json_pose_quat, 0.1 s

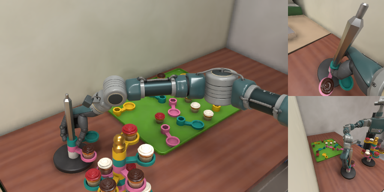R 766 -252 85, 13 37 -92, 94 -34 0, 31, tips 15 24 124, 24 70 126, 6 70 126, -10 43 56, -22 42 51. Base. Camera 430 473 778, 13 -82 -56, -98 -18 4
{"arm": {"position": [0.766, -0.252, 0.085], "rotation": [0.113, -0.800, -0.565, -0.164], "gripper": 0.031, "thumb": [0.015, 0.024, 0.124], "index": [0.024, 0.070, 0.126], "middle": [0.006, 0.070, 0.126], "ring": [-0.010, 0.043, 0.056], "little": [-0.022, 0.042, 0.051]}, "base": [0.000, 0.000, 0.000]}

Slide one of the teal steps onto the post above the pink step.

{"arm": {"position": [0.766, -0.252, 0.086], "gripper": 0.046, "thumb": [0.015, 0.015, 0.124], "index": [0.024, 0.078, 0.126], "middle": [0.006, 0.078, 0.126], "ring": [-0.010, 0.041, 0.060], "little": [-0.021, 0.040, 0.053]}}
